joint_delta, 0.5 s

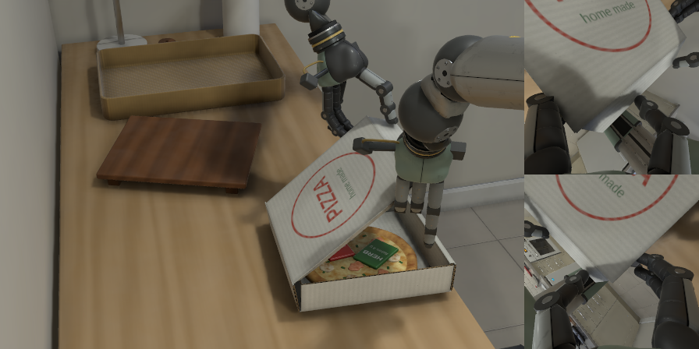R joints 112 42 -120 108 -53 43 -147, 433 -118 201, -38 44 -82, 51 -64 -58, 68, tips 0 -44 145, 23 42 147, 0 42 146, -23 103 129. L joints 108 44 -115 117 -45 31 -125, 418 56 200, -27 -53 -80, -35 -73 59, 68, tips 0 44 145, 23 -45 146, 0 -42 147, -23 -102 129. Torso joints 794. Base. Camera 840 849 791, -18 -81 -56, -97 22 -1

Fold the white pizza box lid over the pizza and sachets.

R538470501572490379592479t500504500i500496499m500497500r500500500 L537449504554468376670457t500475497i500523498m500520498r500510509 T499 B500500500
